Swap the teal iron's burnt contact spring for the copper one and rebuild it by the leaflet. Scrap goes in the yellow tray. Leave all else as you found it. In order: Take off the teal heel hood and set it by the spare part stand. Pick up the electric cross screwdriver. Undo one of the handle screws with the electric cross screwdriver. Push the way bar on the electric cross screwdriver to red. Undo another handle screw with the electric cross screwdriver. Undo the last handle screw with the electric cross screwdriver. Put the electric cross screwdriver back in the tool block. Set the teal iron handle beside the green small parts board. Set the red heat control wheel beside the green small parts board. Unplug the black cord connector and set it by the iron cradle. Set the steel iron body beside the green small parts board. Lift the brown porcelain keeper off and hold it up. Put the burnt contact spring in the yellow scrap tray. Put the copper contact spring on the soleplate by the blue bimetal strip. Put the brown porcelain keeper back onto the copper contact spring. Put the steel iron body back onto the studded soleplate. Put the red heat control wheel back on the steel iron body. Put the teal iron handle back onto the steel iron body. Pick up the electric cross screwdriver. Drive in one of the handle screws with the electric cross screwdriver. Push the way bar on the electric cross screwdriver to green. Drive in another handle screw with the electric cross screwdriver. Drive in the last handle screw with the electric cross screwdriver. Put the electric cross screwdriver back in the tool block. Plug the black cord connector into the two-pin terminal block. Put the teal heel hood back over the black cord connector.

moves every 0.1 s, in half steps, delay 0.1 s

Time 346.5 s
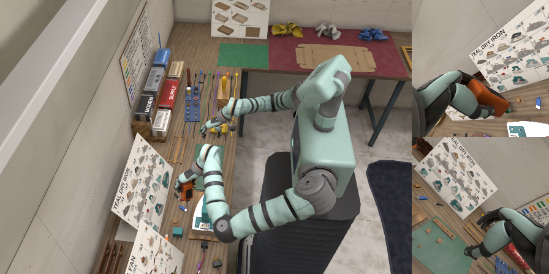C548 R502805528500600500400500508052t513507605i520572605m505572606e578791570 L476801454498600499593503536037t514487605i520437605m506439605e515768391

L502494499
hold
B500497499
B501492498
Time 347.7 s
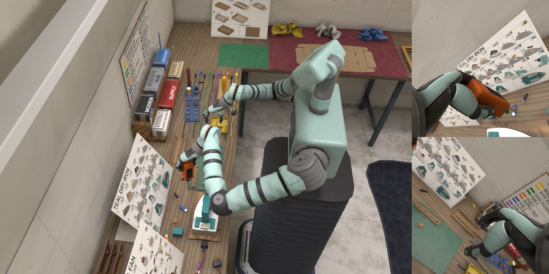C548 R505805556500600500401500513052t513507605i520572605m505572606e583791592 L475801483498600499595503532037t514487605i520437605m506439605e512768416

B506446486
B507442486
B507438485
B507436483
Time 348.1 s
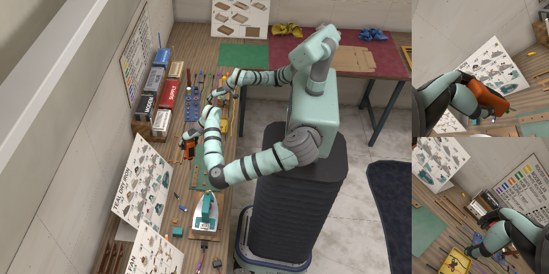C548 R510805590500600500402500518052t513507605i520572605m505572606e590791624 L477801518498600499596503527037t514487605i520437605m506439605e510768452

B507434483
B507431483
B507430482
B508429481
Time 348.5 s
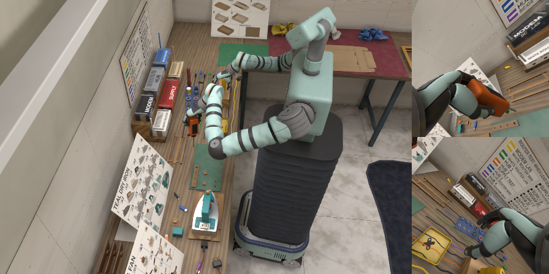C548 R518805625500600500403500523052t513507605i520572605m505572606e600791655 L481801555498600499598503522037t514487605i520437605m506439605e510768487

B508429482
B507429482
B507429482
L504494495501500502500 B508430482
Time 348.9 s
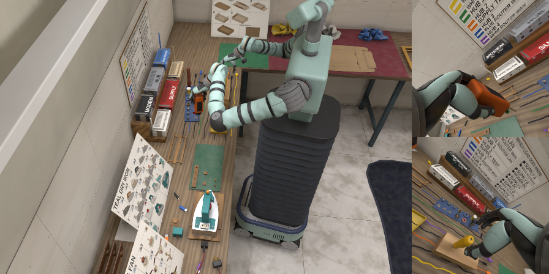C548 R526805657500600500404500528052t513507605i520572605m505572606e608791678 L486801589498600499598503517037t514487605i520437605m506439605e512768515

B508431482
B507433483
B507436484
B507439485
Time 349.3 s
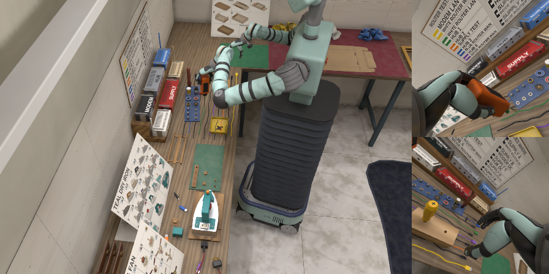C548 R538805691500600500406500533052t513507605i520572605m505572606e620791708 L494801626497600499599503512037t514487605i520437605m506439605e515768550

B506442485
B505445486
B505449487
B505454488
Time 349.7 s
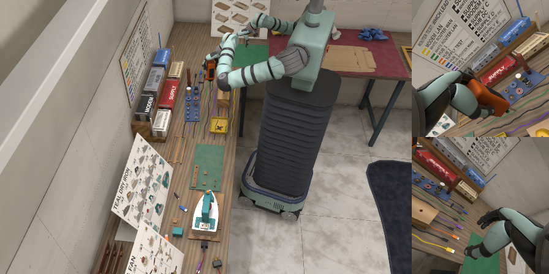C548 R550805722500600500407500538052t513507605i520572605m505572606e635791738 L503801659497600499600503507037t514487605i520437605m506439605e521768586

B505459489
B505463491
Lt502473493i500512498m499514494 B504469492
B503474493
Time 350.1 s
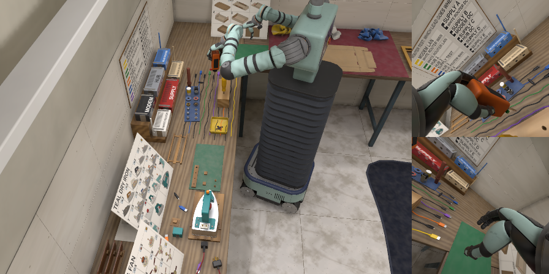C548 R557805740500600500409500541052t513507605i520572605m505572606e643791754 L508801679497600499600503504037t514487605i521437605m506439605e525768605

B502480495
B501485497
B501491498
hold
